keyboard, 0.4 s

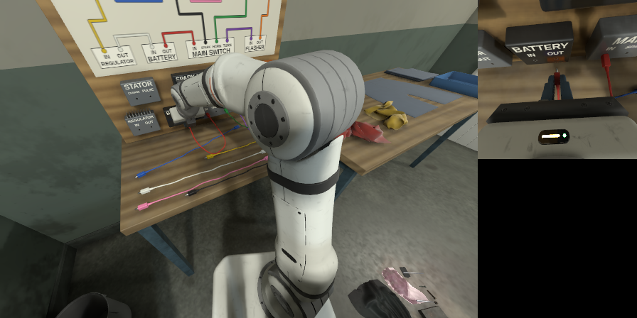R -213 360 579, -29 77 56, 89 0 46, 11. Base. Camera 1255, 0 70 71, 100 0 0

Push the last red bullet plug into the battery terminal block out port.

> a2 r1 w5 x11
